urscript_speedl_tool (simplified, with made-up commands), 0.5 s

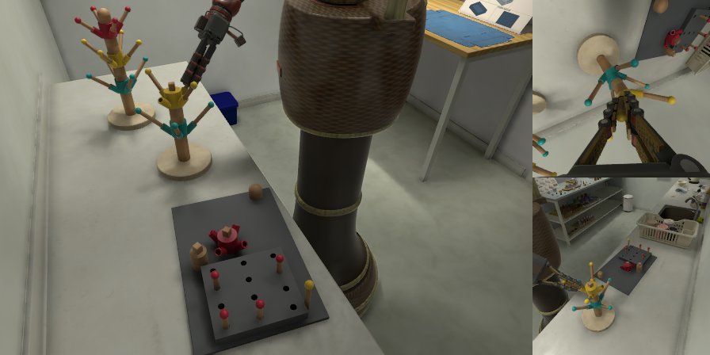R -211 447 939, -43 67 -60, 42 -44 -79, 10. Base. Camera 697, 0 65 76, 100 1 0

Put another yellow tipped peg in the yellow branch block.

speedl(in_tool([0.003, 0.004, 0.004, 0.03, -0.03, 1.25]), a=5)
rq_move(255)
set_base([0.000, 0.000, 0.000])
